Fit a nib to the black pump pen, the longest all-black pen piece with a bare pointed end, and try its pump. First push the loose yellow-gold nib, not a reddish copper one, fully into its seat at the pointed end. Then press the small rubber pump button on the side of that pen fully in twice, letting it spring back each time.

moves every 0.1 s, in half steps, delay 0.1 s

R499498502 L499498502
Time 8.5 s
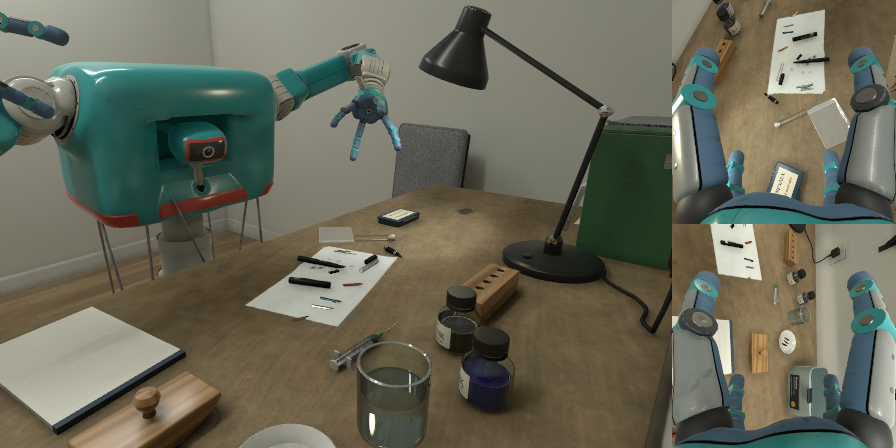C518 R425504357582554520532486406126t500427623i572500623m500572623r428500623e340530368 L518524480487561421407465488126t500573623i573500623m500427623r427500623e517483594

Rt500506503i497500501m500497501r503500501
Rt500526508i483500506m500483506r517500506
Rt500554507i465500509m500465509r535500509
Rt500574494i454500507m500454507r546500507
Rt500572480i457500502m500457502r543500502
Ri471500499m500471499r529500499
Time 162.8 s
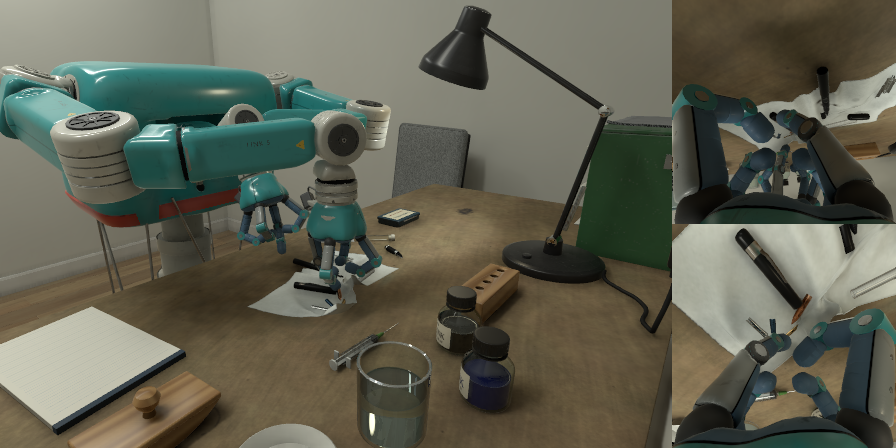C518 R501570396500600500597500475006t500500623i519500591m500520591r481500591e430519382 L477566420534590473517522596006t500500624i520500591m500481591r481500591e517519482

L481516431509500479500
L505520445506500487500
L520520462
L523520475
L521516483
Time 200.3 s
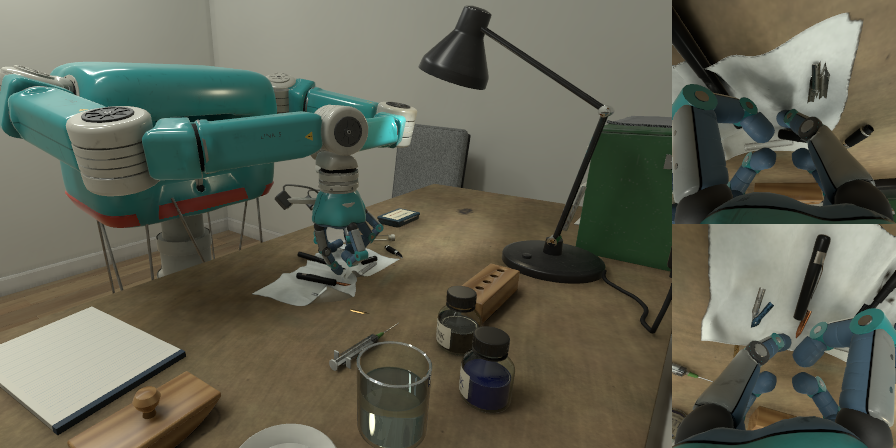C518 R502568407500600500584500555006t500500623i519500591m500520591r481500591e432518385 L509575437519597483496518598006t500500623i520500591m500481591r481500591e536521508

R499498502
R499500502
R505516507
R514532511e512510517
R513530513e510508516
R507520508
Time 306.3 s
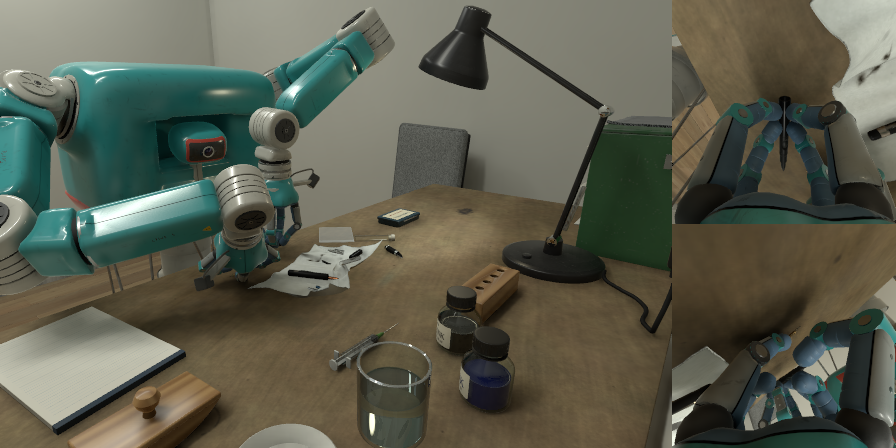C518 R459576420478577561475436572006t500500624i519500591m500519591r481500591e400545372 L473570445497600504599503489009t500511621i511500622m500489622r488500622e517477486

Lm497516490
R496496505 Lm497516490
R496496505t500499500 Lm497516490
R498496503 Lm497516490
R499496504 Lm497516490
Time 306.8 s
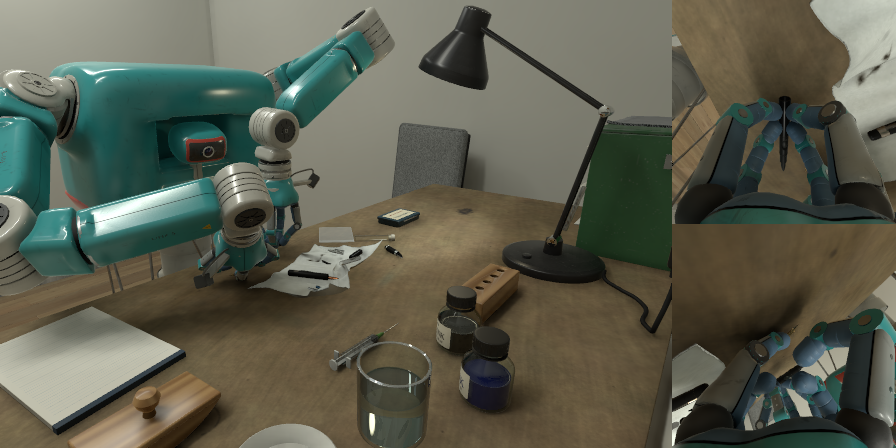C518 R459576421478577561475436572007t500498624i519500591m500519591r481500591e400545372 L473570445497600504599503489009t500511621i511500622m500489622r488500622e517477486

R499496504t500501499 Lm497516490
R498496506t500502499 Lm497516490
Lm497516490
R496496505 Lm497516490
R496496505 Lm497516490
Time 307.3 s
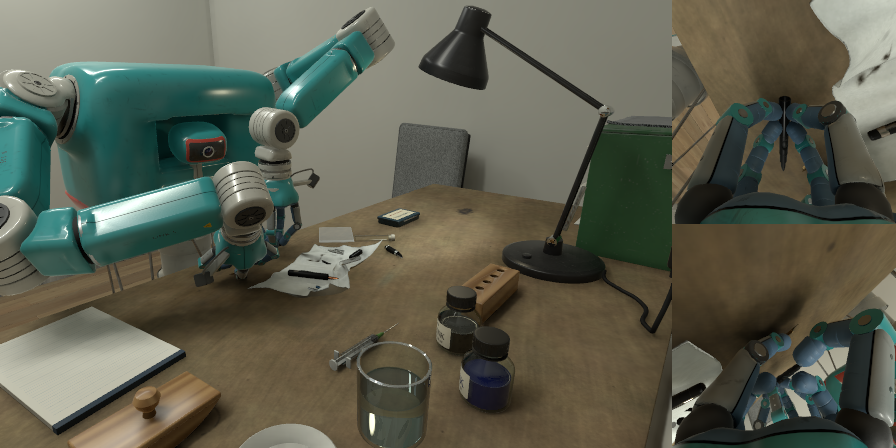C518 R458575422478577561475436572006t500500623i519500591m500519591r481500591e400545373 L473570445497600504599503489009t500511621i511500622m500489622r488500622e517477486

R498496506 Lm497516490
Lm497516490
R499498504 Lm497516490
R498498503 Lm497516490
Lm497516490
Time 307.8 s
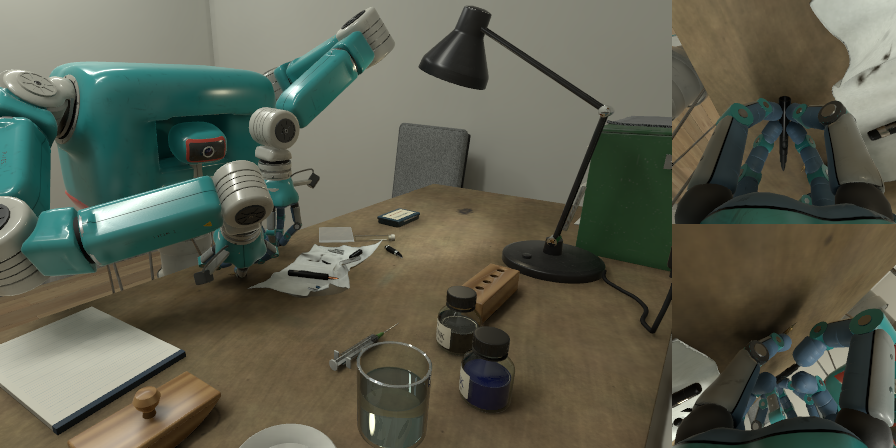C518 R458575423478577561475436572005t500500623i519500591m500519591r481500591e400545373 L473570445497600504599503489009t500511621i511500622m500489622r488500622e517477486

Lm497516490
Lm497516490
Lt499492496i486500491m497515491r517500489
Lt499495497i489500493m497512493r515500491e515522504
Lt499496498i491500495m497510495r513500493e528544510
L500498500t499497498i493500496m497509495r511500493e534562512
Lt499498499i494500497m497508496r511500494e534572512
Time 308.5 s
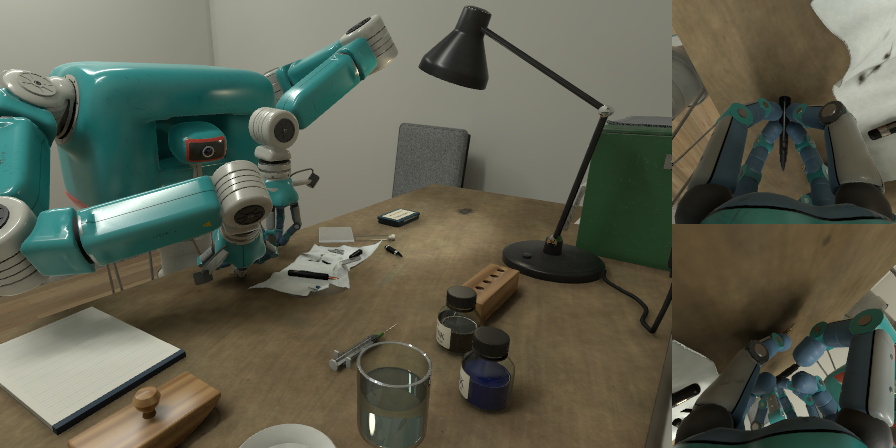C518 R458575423478577561475436572005t500500623i519500591m500519591r481500591e400545373 L473570445497600504599503489010t500512622i511500622m500488622r488500622e520482487

R499496502 Lm497507496r510500494e528576512
Li495500498m497507497r510500495e524574514
Lm497507497r509500495e515576510
L497496500t499498499i496500498m497506497e513580513
R498496499502500501500 L497498500498502499500m497506497e503560505
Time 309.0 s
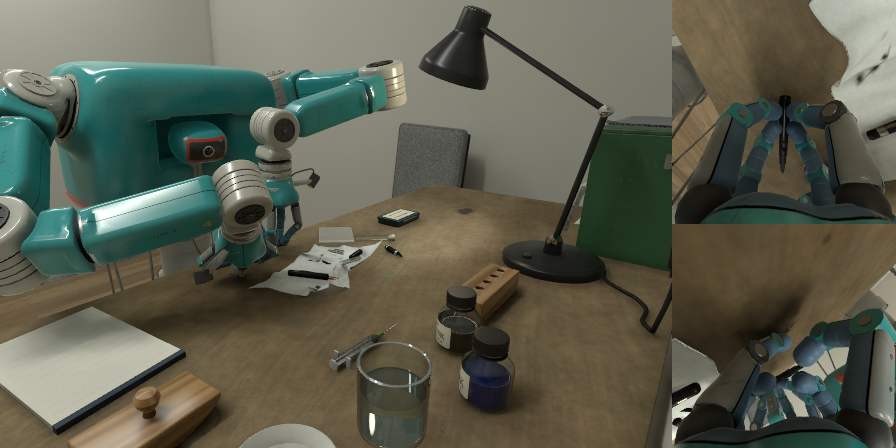C518 R458575423478577561475436572005t500500623i519500591m500519591r481500591e400545373 L473570445497600504599503489011t500512622i512500622m500488622r487500622e527502490

R501496496504500501500 L498496496495502493500m497506497e495520496
R502498494504500501500 L495498493494502488500m497506497r508500495
R503498490 L495498491491504483500m497506497
R503500490 L493500489488506480500m497506497
R501502493 L492498488487506477500m497506497r508500496
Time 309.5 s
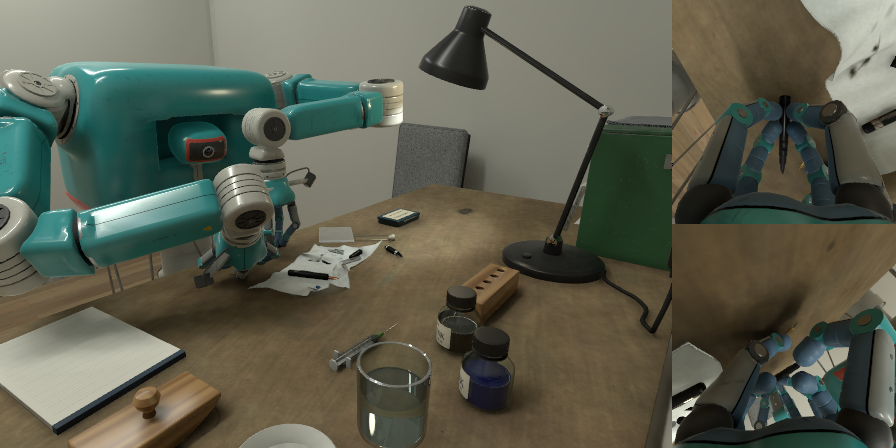C518 R459575421478575562475434571005t500500623i519500591m500519591r481500591e400545373 L473570443505600500599495487011t500512622i512500622m500488622r487500622e526508488

R500504497 L490498487487506474500m497506497
L492498484485506473500m497506497
R498500503 L493500487487506477500m497506497
L495498491489504481500m497505497
R499498502 L495498493491502485500m497505497
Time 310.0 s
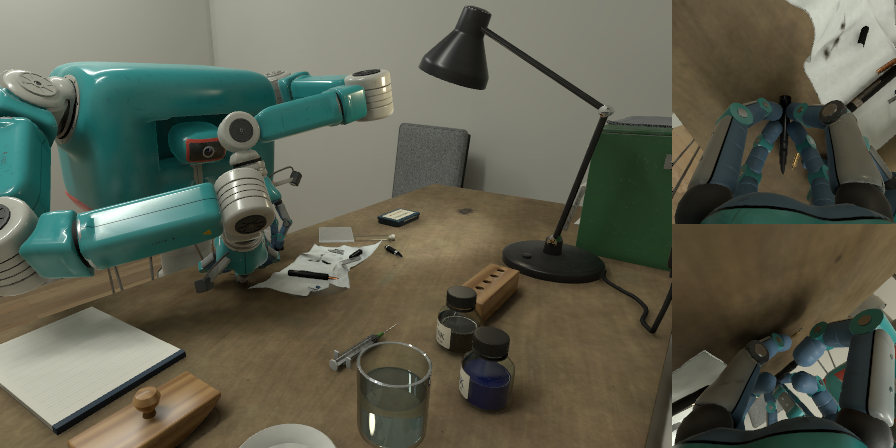C518 R459576420478575562475434571005t500500623i519500591m500519591r481500591e400545373 L472570439525596488595473484011t500512622i512500622m500488622r487500622e518504481

L497498495494502488500m497505497
L497498498496502492500m497506498
L497498498497502495500m497506498
L498498499498502496500m497506498
Rt500499501 Lm497506497
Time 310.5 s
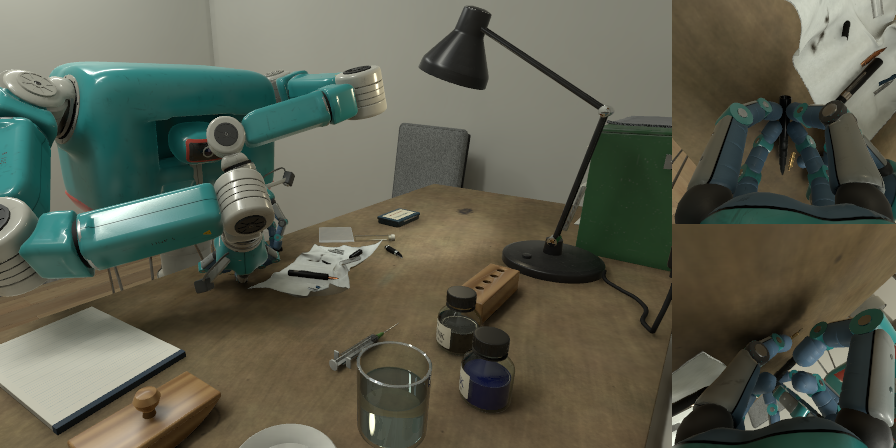C518 R459576420478575562475434571005t500500623i519500591m500519591r481500591e400545373 L471571437536591481590461484011t500512622i511500622m500488622r487500622e514503477

Lm497506497
Lm497505497
Lt500497499i494500497m500506497r506500498
L498500499
L498504493
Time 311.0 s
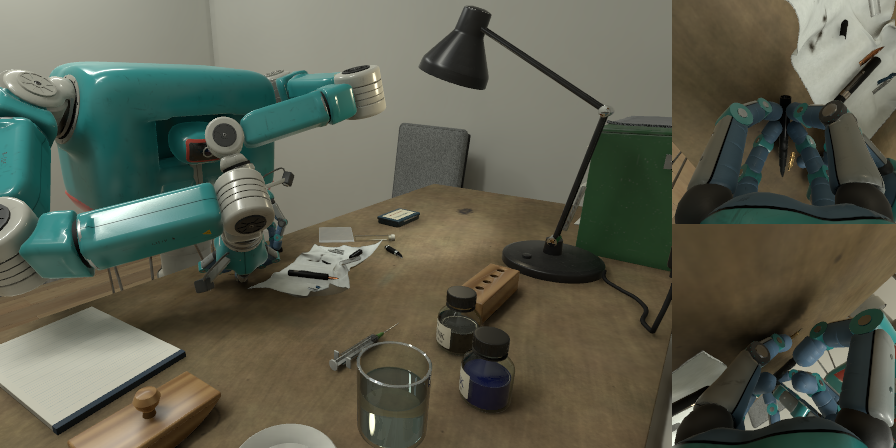C518 R459576420478575562475434571005t500500623i519500591m500519591r481500591e400545373 L471571437537591480590460483011t500512622i511500622m500488622r487500622e514503477

L497508490r506500497
L499508492
L499506494
L500504497
Rt500498500
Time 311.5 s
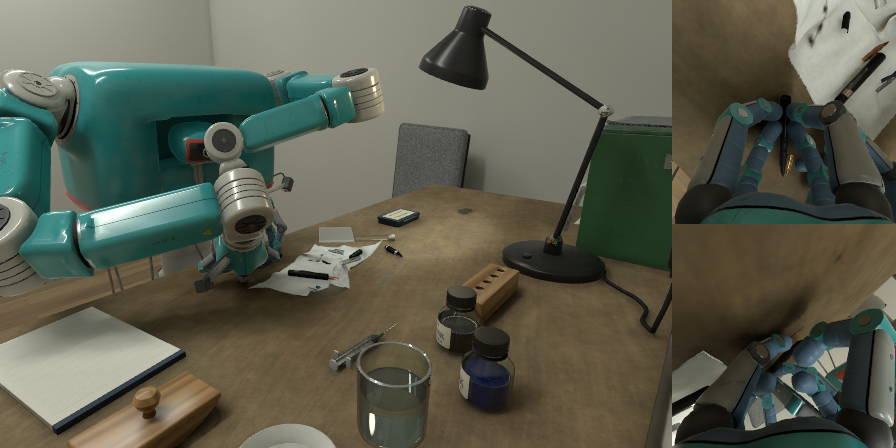C518 R459576420478575562475434571005t500500623i519500591m500519591r481500591e400545373 L471573435537591481590460483010t500512622i511500622m500488622r487500622e513504476

hold
hold
R499498502 L497500500
R498498503t500499501 L499502502
R498498506 L499500502
R498498506
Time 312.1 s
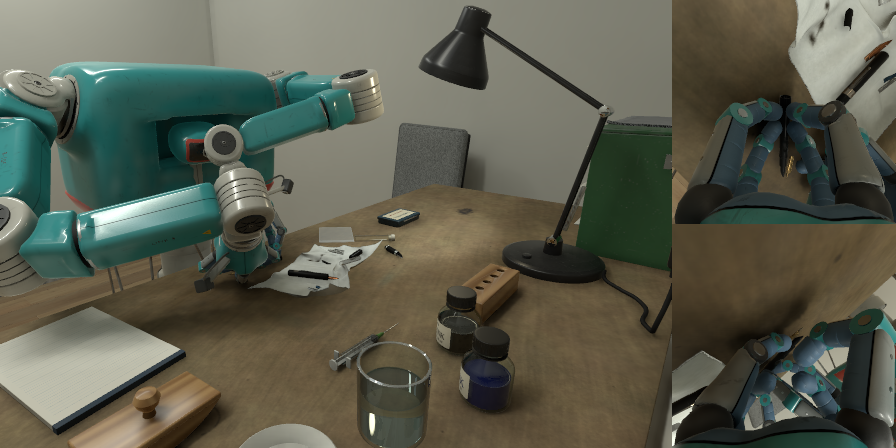C518 R459576420478575562475434571006t500500623i519500591m500519591r481500591e400545373 L471574435537591480590460483010t500511622i510500622m500488622r487500622e513505476

R498498506t500499501
hold
R496496505
R498496506
R499496504t500499501
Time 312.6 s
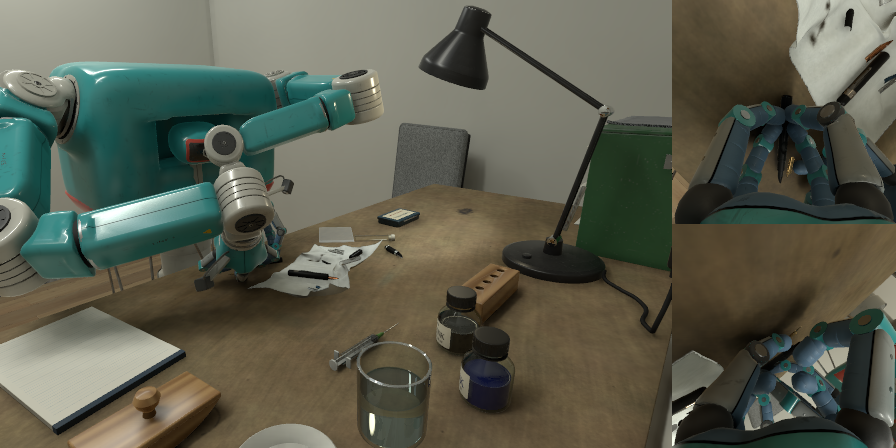C518 R458576422478575562475434571005t500500623i519500591m500519591r481500591e400546373 L471574435537591481590460483008t500510621i507500620m500488622r487500622e513505476

R499496504
R496496505
hold
R498496503
R499496504t500501499 L499498502
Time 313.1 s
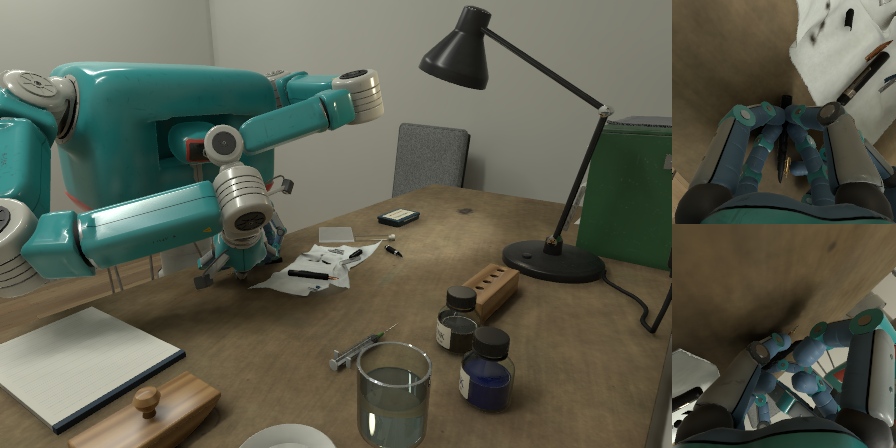C518 R458576422478575562475434571006t500499624i519500591m500519591r481500591e400546373 L471574435537591481590460483008t500510621i507500620m500488622r487500622e513505476

hold
hold
hold
hold
R500498497 L498496503503496502500
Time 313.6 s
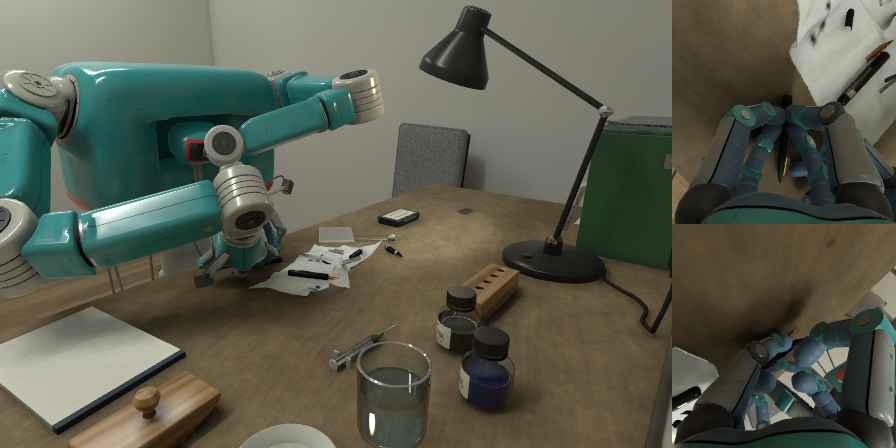C518 R458576423478575562475434571005t500500623i519500591m500519591r481500591e400546373 L471574435537591481590460483008t500510621i507500620m500488622r487500622e513505476

R502496491 L495496509506490505500
R503492490 L493498512511482506500
R503490490500502500500 L490498515515476510500
R500490490500512500500 L489498517518472512500
R498492493500520500500 L489498517520470513500
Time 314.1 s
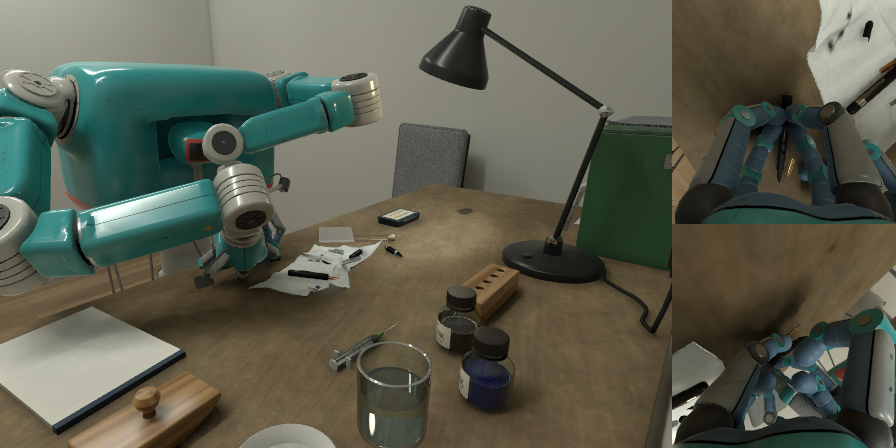C518 R459575421478575562475434571005t500500623i519500591m500519591r481500591e400545373 L470574437535593490593464490008t500510621i507500620m500488622r487500622e512507476

R497494498500516500500 L489498517520470513500
L490500515518472512500
L493500512515476510500
L493500509511480509500
hold
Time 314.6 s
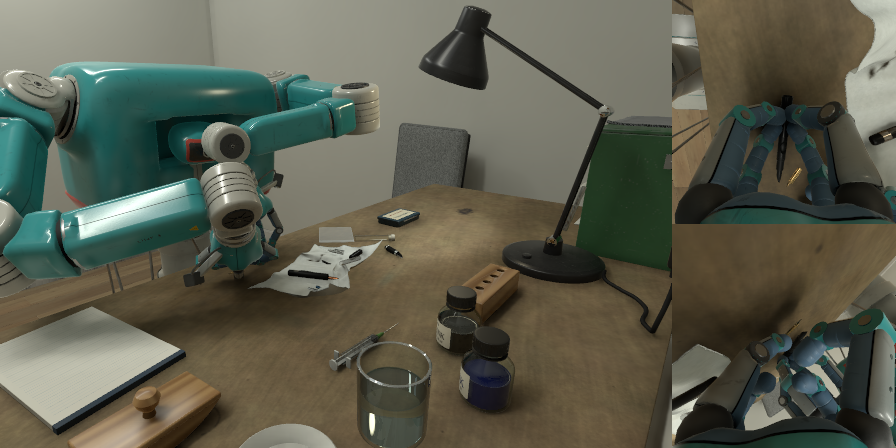C518 R459574420485575565483434573005t500500623i519500591m500519591r481500591e397545371 L467574441523596514596476511008t500510621i507500620m500488622r487500622e512511476

L498502503
L499502502500500500500
hold
hold
L499500502t500501500i501500500m500505497r505500497
L499498502t500504501i506500502m500500499r500500499
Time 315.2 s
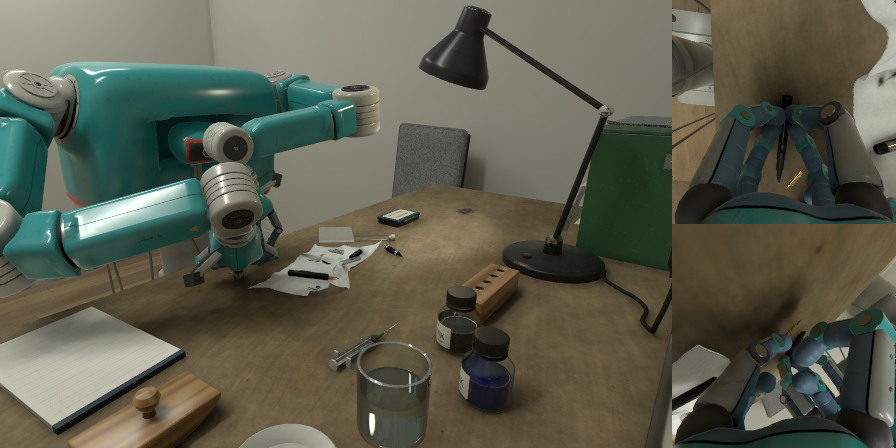C518 R459574420484575565483434573005t500500623i519500591m500519591r481500591e397545372 L467574442519596520596478516008t500510621i507500620m500488622r487500622e512512476

L499496502t500508502i511500503m500494500r495500500
L499494502t500509502i512500503m500492501r493500501
L500494503490506500500m500491501r493500501
L502494504483512499500m500495501r496500501
L502496504480514499500
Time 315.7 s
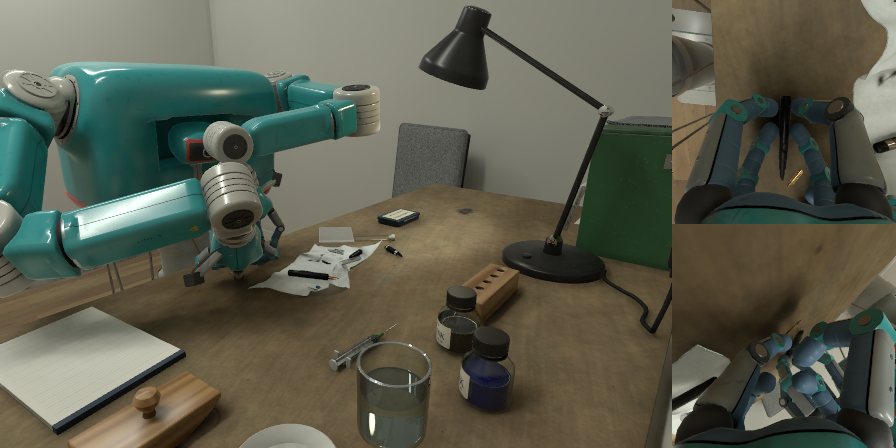C518 R459574420484575565483434573005t500500623i519500591m500519591r481500591e397545372 L466574442519596519596478516021t500518623i516500623m500483622r482500622e513511477

L500496503480514499500
L499498504487508500500
hold
hold
hold
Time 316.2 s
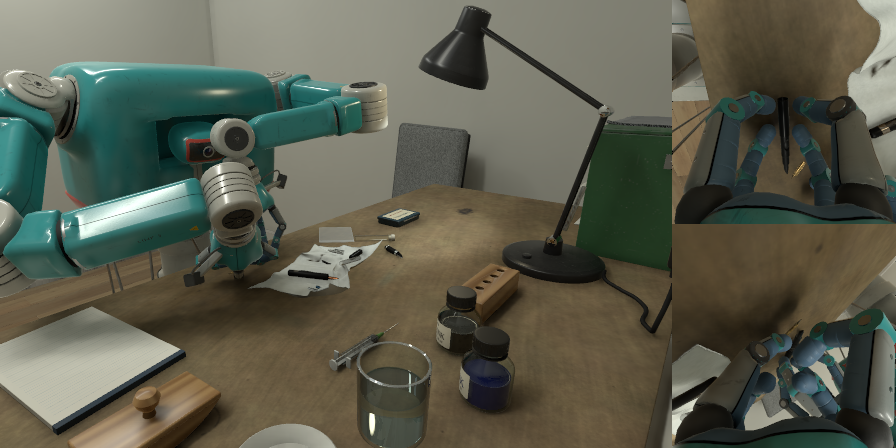C518 R459574420484575565483434573005t500500623i519500591m500519591r481500591e397545371 L467573443520598502598480509027t500520623i520500623m500480623r480500623e516510479

R494496511500510500500
R488494521500518500500
R485496529500512500500
R485498532
R489498527
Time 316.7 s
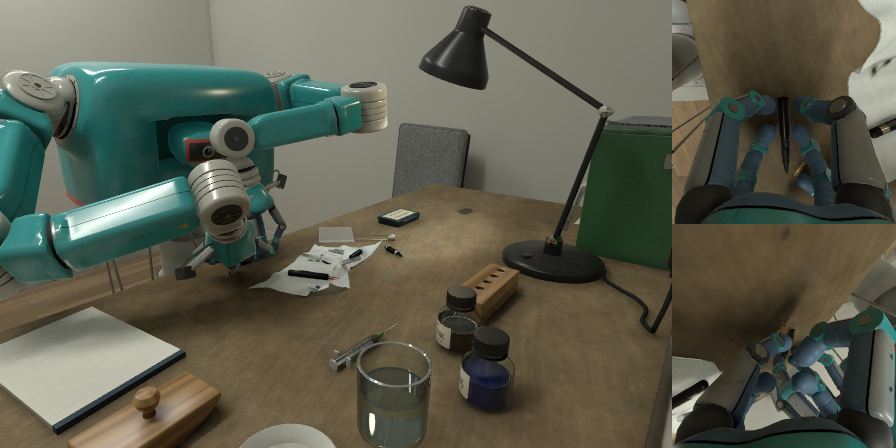C518 R457574424490575566489434574005t500500623i519500591m500519591r481500591e393547371 L467573443520598502598480509027t500520623i520500623m500480623r480500623e516510479

R492498519
R496498512
hold
hold
hold
R499502502 L500498500
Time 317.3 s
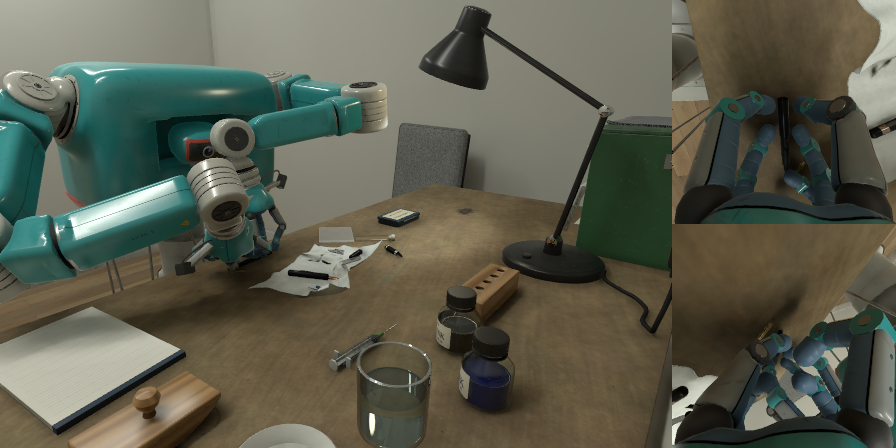C518 R455574428490575566489434574005t500500623i519500591m500519591r481500591e393548372 L467573443520598502598480509027t500520623i520500623m500480623r480500623e516510479

R500504503
R500504503
R500502500
R499502502 L497496500
R498500503 L496498499500498500500
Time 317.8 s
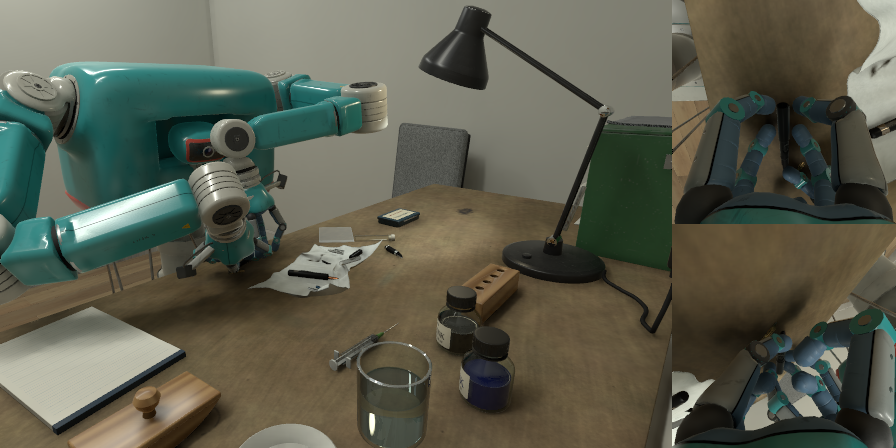C518 R456575428490575566489433574005t500501623i519500591m500519591r481500591e393549372 L467574443520598502598480509027t500520623i520500623m500480623r480500623e516510479

R495498503 L496498499500496500500
R495498503t500498501 L497498500500496500500
L497498500
hold
Rt500497502
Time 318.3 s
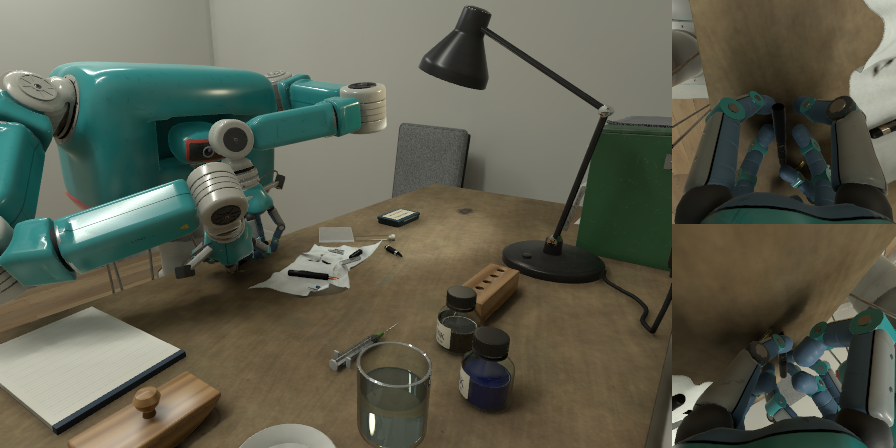C518 R455575429490575566489434574004t500501622i519500591m500519591r481500591e392549372 L466574442520598503597480511027t500520623i520500623m500480623r480500623e516510479

hold
L499496502501498498500
L495496503502494497500
Rt500496502 L490496503504492495500
hold
hold
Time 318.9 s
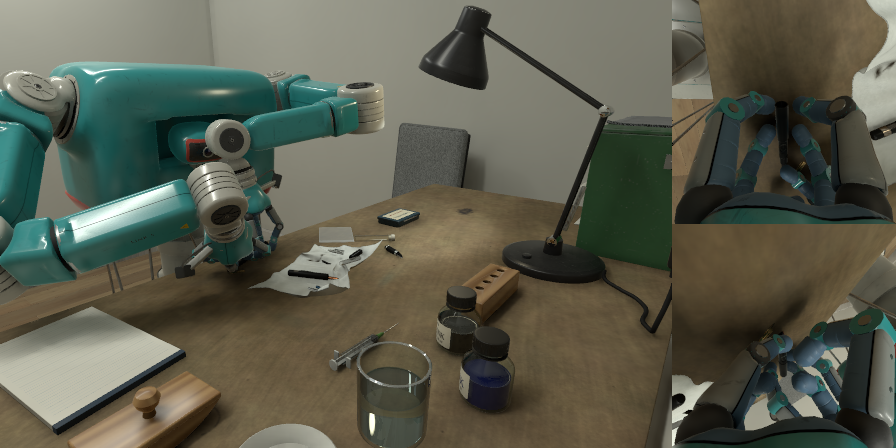C518 R455575429490575566489433574004t500501623i519500591m500519591r481500591e392549372 L465573443522597505596478515027t500520623i520500623m500480623r480500623e514510478

Rt500496502
Lt500496500i495500500m500505500r505500500
Rt500495503
Lt500496500i495500500m500505500
Lt500495500i494500500m500505500r505500500
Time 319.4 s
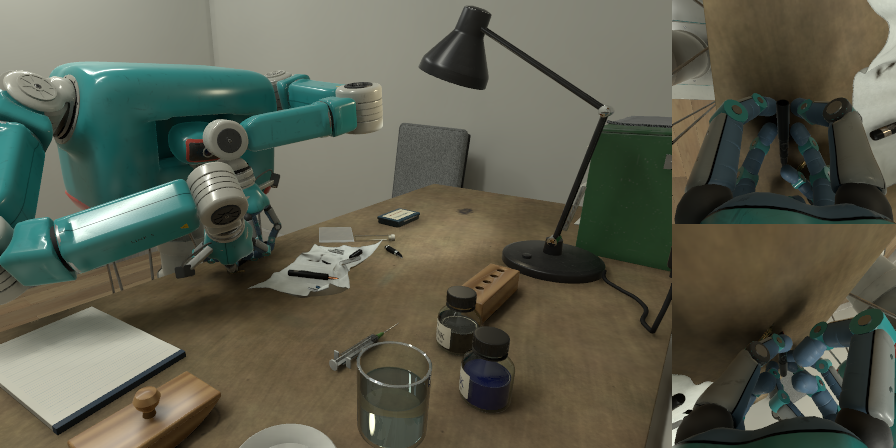C518 R455575429490575566489433574004t500501623i519500591m500519591r481500591e392549372 L465573443522597506596477515020t500517623i516500623m500483623r483500623e514510477

Li495500500m500505500r505500500
Lt500495500i494500500m500506500r505500500
Lt500498499i495500498m500504498r504500498
Rt500494503 Lt500496497i492500495m500507495r507500496
hold
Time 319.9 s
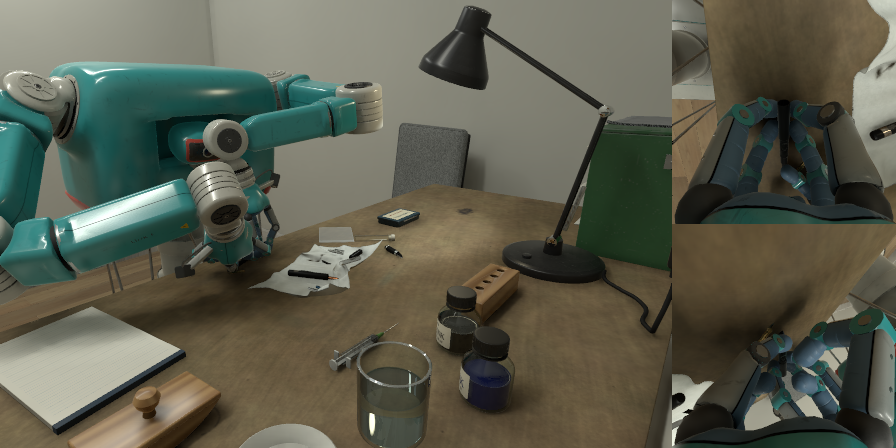C518 R455575429490575566489433574004t500501623i519500591m500519591r481500591e392549372 L465573443522597506596477515014t500514624i513500624m500486624r486500624e514510477

Lm500506497
Lt500498499m500504498r504500498
Rt500495502 Li498500500m500503500
Lt500499500
Lt500500503i501500503m500499503r499500503
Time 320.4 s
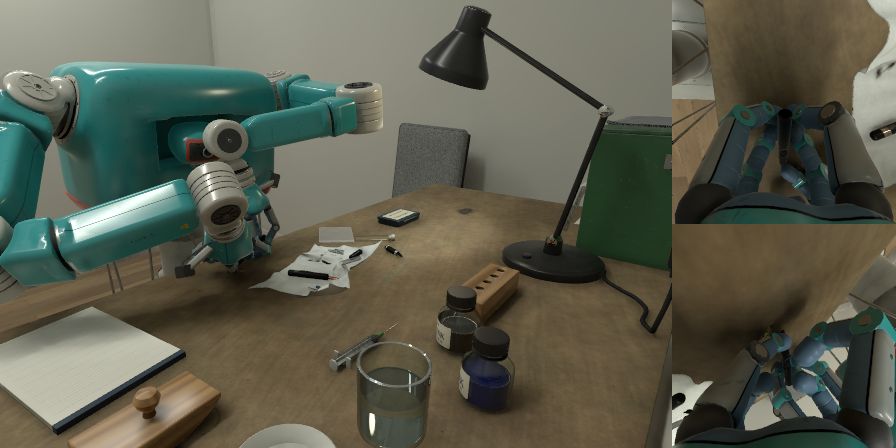C518 R455575428490575566489434574006t500499624i519500591m500519591r481500591e392549372 L465573443522597506596477515005t500510621i507500621m500491621r492500621e514510477

Lt500499502i500500502m500501502r500500503
Rt500498501 Lt500498501i498500501m500502501r501500502
Lt500495500i496500500m500505500r504500500
R499498502500504500500 Lt500495500i495500500m500506500r505500500
R497494498501510498500t500499501 L499498502498500503500t500495500r506500500
R497492498501510498500 Lt500497498i496500498m500505497r504500498
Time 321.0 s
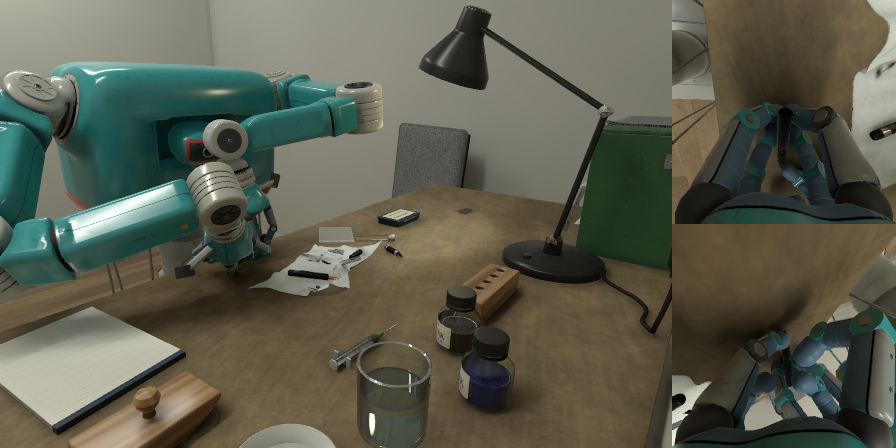C518 R455575429490575566490433574007t500498624i519500591m500519591r481500591e392549372 L465573443522597506596477515003t500508624i507500624m500492624r492500624e514510477

R497494500500506500500t500502499 Lt500492496i490500495m500511494r510500495
Li489500494m500512494r510500494
Rt500503499 Lr510500495
Rt500502499 Li490500495
R499496502500502500500
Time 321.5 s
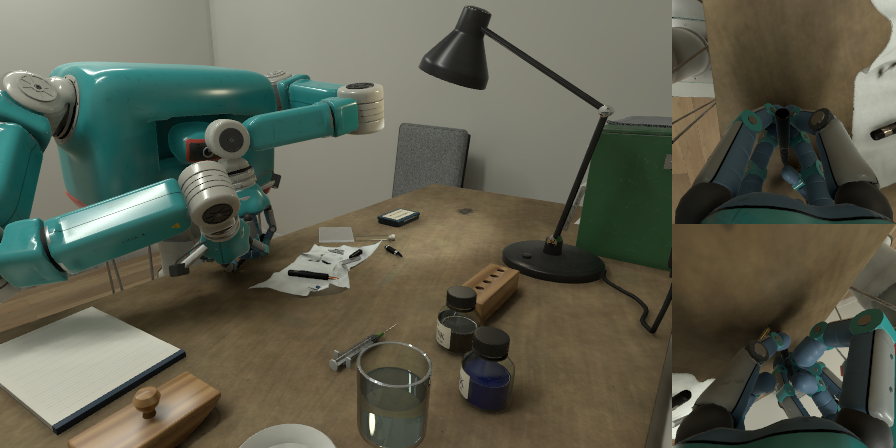C518 R455574428494574567493433574007t500499624i519500591m500519591r481500591e390549372 L465573443521598505597479515001t500507624i506500624m500493625r493500624e515511478

R497494498503512500500
R495494496503524500500
R495494496503532500500
R496496499504536498500
R496498505506538499500
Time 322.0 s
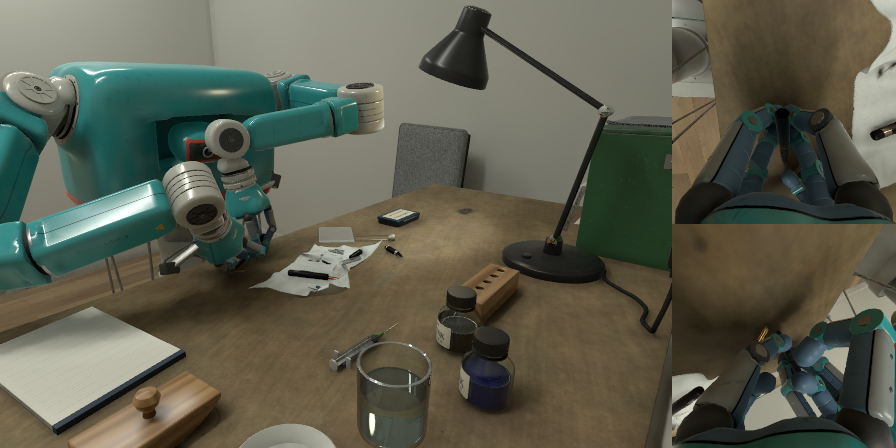C518 R454574428505573568505432573005t500500623i519500591m500519591r481500591e384550371 L465573443521598505597479515001t500507624i506500624m500493625r493500624e515511478

R497498508506538499500
R497498510506538499500
R497500510504534498500
R497498508503518500500
R499498504500506500500m500501499
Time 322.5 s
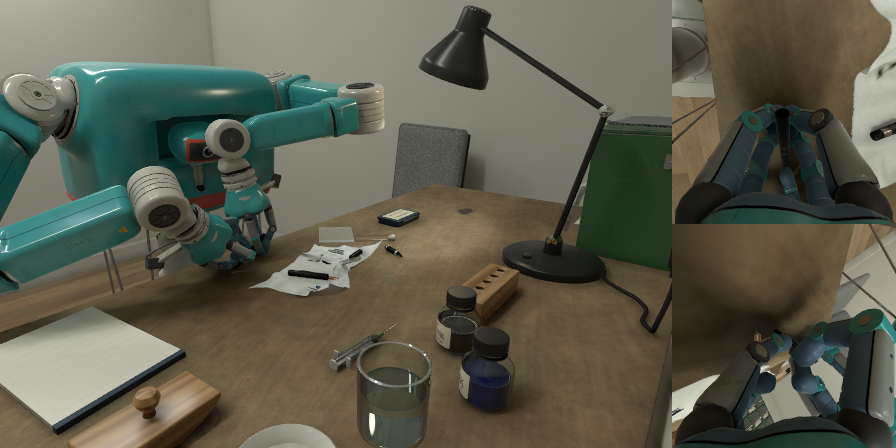C518 R454574429529570565528428564005t500500623i519500591m500519591r481500591e372554373 L465573443520598505597479515001t500507624i506500624m500493625r493500624e515511478

hold
hold
R502500501
R502502501
R502502501
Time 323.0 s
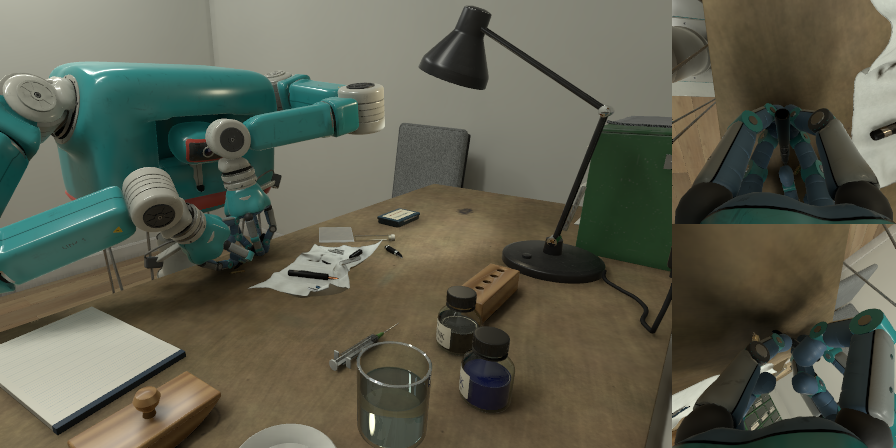C518 R455574429531569565530428562005t500500623i519500591m500519590r481500591e371555373 L465573443520598504597479515001t500507624i506500624m500493625r493500624e515511478

R500502500
R499502502 Lt500495497i494500496m500507495r506500496
R499500502m500500501 Lt500500498i500500498m500501497r500500498
Lt500504499i505500499m500496498r496500499
Lm500496499r496500499
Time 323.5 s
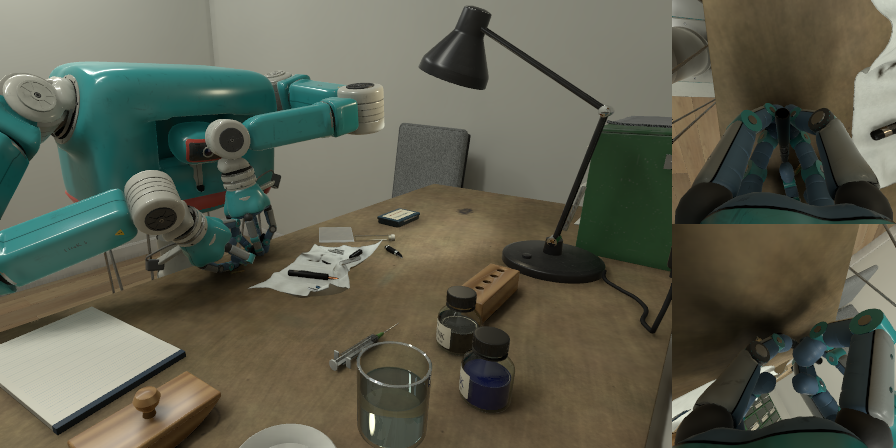C518 R455575429531570565530428563006t500501623i519500591m500520591r481500591e371555373 L465573443520598505597479515002t500508624i507500624m500492624r493500624e515511478

hold
Lr498500500
hold
Lt500504500i504500500m500496500r496500500
L499498502t500505500i505500500m500495500r495500500
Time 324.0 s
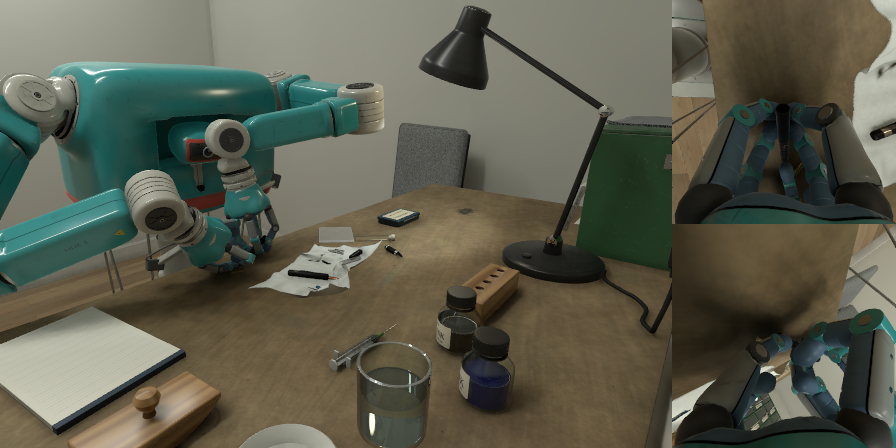C518 R455575429531570565530428563006t500501623i519500591m500520591r481500591e371555373 L465573443521598505597479515009t500511623i511500623m500489623r489500623e515511478

L498498503t500504500i504500500m500496500r496500500
Lt500506500i507500500m500494500r493500500
R500500503 Lm500495500
hold
R500498500
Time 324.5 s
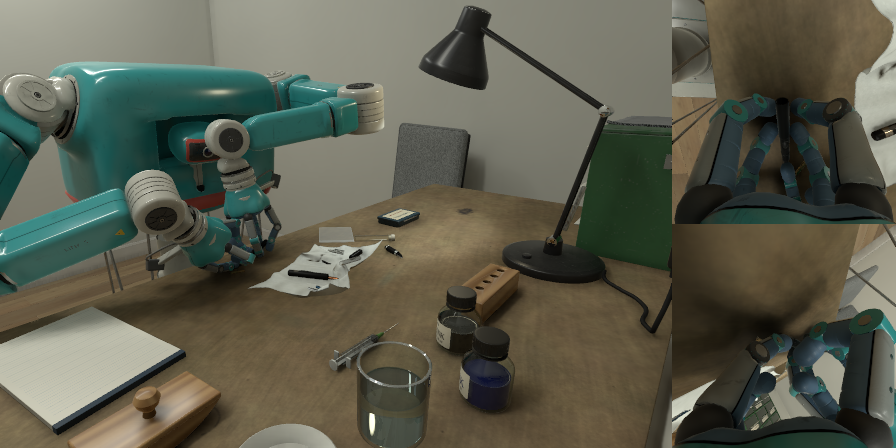C518 R455575429531570565530428563005t500501623i519500591m500520591r481500591e371555373 L465574443521598505597479515022t500518623i518500623m500482623r482500623e515511478

hold
Rt500498501
L502498504500496503500
L502498507498494506500
R499498502 L504498508498492506500
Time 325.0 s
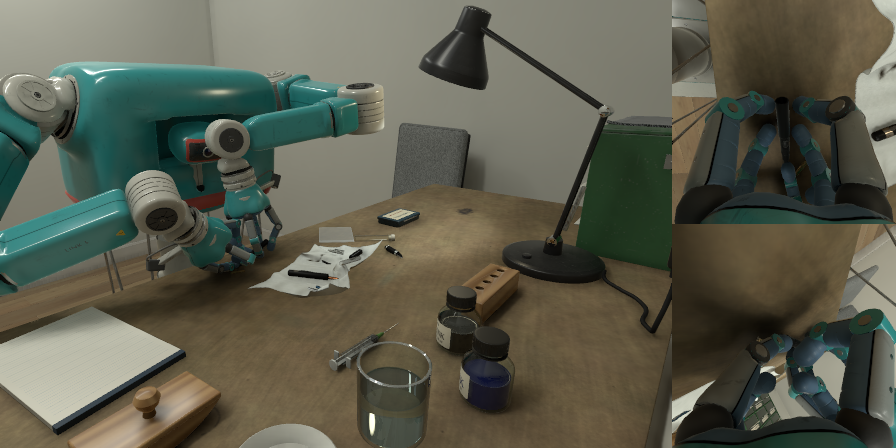C518 R455575429531570565530428563005t500501623i519500591m500520591r481500591e371555373 L465574443520598505597480516026t500520623i520500623m500480623r480500623e515511478

Rt500498501 L502498507498492506500
hold
hold
hold
L500490500509498502500
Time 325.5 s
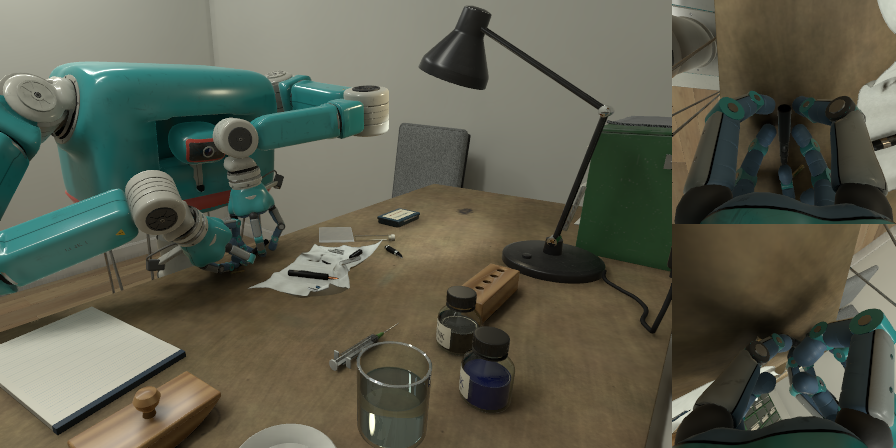C518 R455575429531570565530428563006t500500623i519500591m500520591r481500591e371555373 L466574444515599504596484521026t500520623i520500623m500480623r480500623e518512481

L498486499519496502500t500498500i497500500m500502500r503500500
L498490499514496501500t500496499i495500498m500505498r504500499
Rt500498502 Lt500498500i498500500m500502500r502500500
Lt500497499i496500499m500504499r503500499
Rt500497502 Lt500501501i501500501m500499501r499500501
